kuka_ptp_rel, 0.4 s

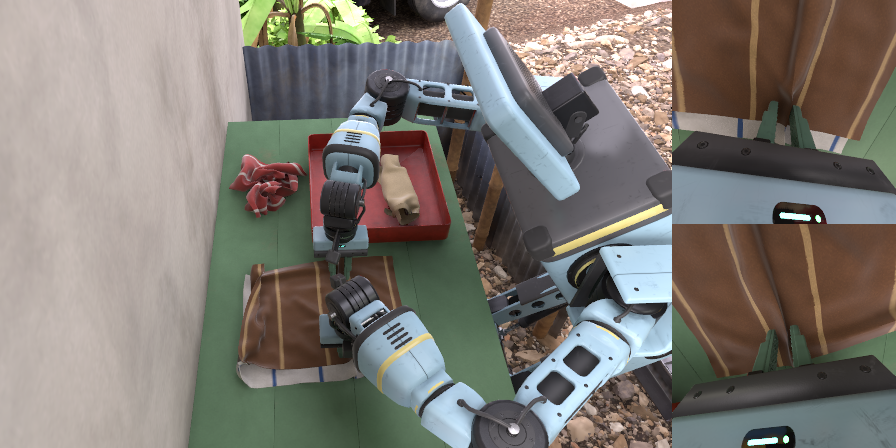R joints 131 15 -99 89 -82 77 -17, 530 -4 15, 1 10 -100, 100 -1 1, 19. L joints 126 45 -92 104 95 -81 -32, 525 187 16, 0 -15 -99, -100 1 0, 18. Torso joints 287. Base. Camera 583 736 974, -4 -68 -73, -100 6 0

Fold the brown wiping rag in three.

R: PTP_REL {A1 -0.01, A2 0.04, A3 0.01, A4 0.06, A5 -0.03, A6 -0.06, A7 0.04}
R: GRIP(13.8)
L: PTP_REL {A1 -0.06, A2 -0.16, A3 0.06, A4 -0.27, A5 0.30, A6 -0.11, A7 0.36}
L: GRIP(13.3)
